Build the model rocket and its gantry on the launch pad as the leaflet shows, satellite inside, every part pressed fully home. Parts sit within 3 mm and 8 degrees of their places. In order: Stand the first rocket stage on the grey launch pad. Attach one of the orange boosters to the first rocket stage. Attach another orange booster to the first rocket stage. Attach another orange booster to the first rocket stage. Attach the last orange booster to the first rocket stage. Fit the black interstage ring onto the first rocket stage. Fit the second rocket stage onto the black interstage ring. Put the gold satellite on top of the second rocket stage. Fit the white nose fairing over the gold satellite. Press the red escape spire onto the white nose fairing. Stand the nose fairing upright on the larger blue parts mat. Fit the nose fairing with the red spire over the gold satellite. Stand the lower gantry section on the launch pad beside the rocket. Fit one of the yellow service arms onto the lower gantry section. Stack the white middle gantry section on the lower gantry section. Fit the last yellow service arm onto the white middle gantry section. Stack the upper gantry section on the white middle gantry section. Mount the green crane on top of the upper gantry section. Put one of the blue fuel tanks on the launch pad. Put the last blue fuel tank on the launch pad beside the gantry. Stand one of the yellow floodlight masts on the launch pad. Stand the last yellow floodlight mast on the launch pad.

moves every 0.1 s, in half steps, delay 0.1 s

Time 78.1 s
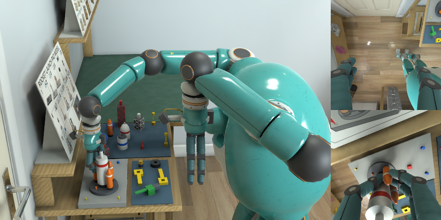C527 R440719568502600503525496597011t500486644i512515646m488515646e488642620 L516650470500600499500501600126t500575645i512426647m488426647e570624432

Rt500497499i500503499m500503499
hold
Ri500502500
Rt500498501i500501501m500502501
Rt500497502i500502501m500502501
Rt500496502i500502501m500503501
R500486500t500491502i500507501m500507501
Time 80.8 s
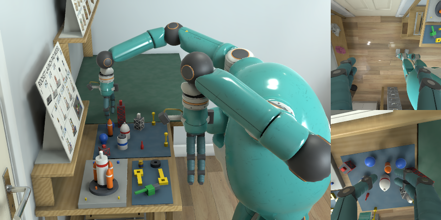C527 R442713660501600499506501600036t500473646i512526646m488526647e511635682 L516650470500600499500501600126t500575645i512426647m488426647e570624432

hold
hold
R499518498t500509500i500492500m500491500
R501536497502500499500t500513500i500488500m500488500
R502550499t500513500i500488500m500487500
R500550500t500505499i500497500m500496499
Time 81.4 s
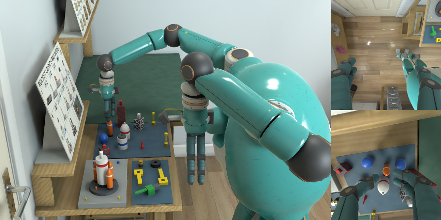C527 R443718660501600500506500600024t500479646i512521647m488520647e510637682 L516650470500600499500501600126t500575645i512426647m488426647e570624432

R500542500t500515493i500489496m500488495
R500526500t500503499i500498499m500498499
R500514500t500510497i500492498m500492498
Rt500519492i500485494m500486495
Rt500528484i500477490m500479490
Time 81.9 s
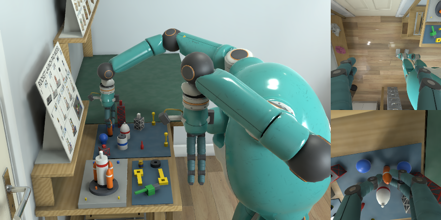C527 R443726660501600501506499600011t500486645i512515646m488513646e509641681 L516650470500600499500501600126t500575645i512426647m488426647e570624432

Rt500526486i500479491m500481492
Rt500523488i500480492m500482493
Ri500481492m500483493
R501502502t500521489m500484493
R499480498t500521490i500482493m500484494
R500452489t500520490m500485494e504470498
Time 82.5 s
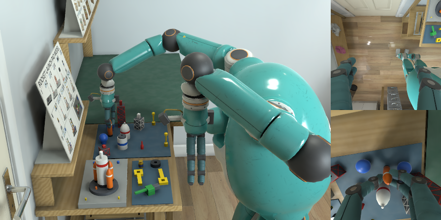C527 R443726660501600501506499600009t500488644i512515646m488512646e509641681 L516650470500600499500501600126t500575645i512426647m488426647e570624432

R498422460498496501500
R498414429500488500500i500483493
R497426403500476500500t500519491m500486494
R495442389500464500500t500518491
R496450380500456500500i500484494e467476449
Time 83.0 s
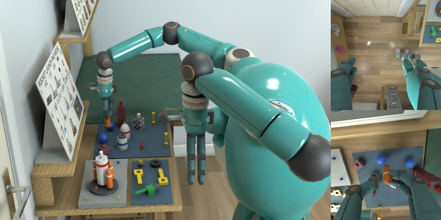C527 R442708647500600500497500600009t500488645i512515646m488512646e508632678 L516650470500600499500501600126t500575645i512426647m488426647e570624432

R497452377500454500500m500487495e463476440
R498454379500454500500t500518492e463480435
R498458379500454500500e465484430
R496456380500454500500e467484425
R496456380500456500500e469486418
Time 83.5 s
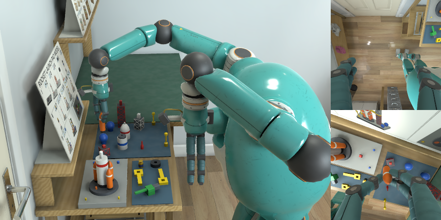C527 R442695614500600501456499590009t500487645i512515646m488512646e499627662 L516650470500600499500501600126t500575645i512426647m488426647e570624432

R498458379498456501500t500517492i500485494m500488495e471490412
R497454377499454503500t500516492e477490407
R500454378501454502500t500516493e482490399
R498464379500456500500m500489496e485496391
R497478377498462501500e492502386
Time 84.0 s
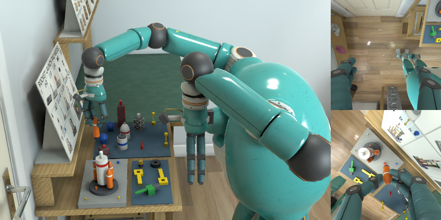C527 R441683582499600501423499564009t500487645i512515646m488512646e492623637 L516650470500600499500501600126t500575645i512426647m488426647e570624432

R498510385500470500500
R499556422501482502500
R500602459t500515493i500486495
R498624486
R499618498e492556501
